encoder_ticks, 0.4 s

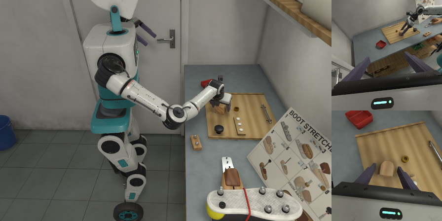R joints 56 22 -65 77 -116 59 -11, 593 -9 44, 30 47 -83, 84 -55 0, 80. L joints -40 28 108 144 -56 101 -20, 204 377 321, 74 -32 -59, -40 -91 -2, 128. Torso joints 390. Base. Camera 248 -1067 843, 2 80 -60, 100 -5 -4
2688,2298,1305,2924,726,2715,1923,80,1590,2361,3281,3681,1408,3200,1825,128,390,0,0,2048

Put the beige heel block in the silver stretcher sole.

2678,2294,1301,2911,721,2700,1915,80,1590,2361,3281,3681,1408,3200,1824,128,390,0,0,2048
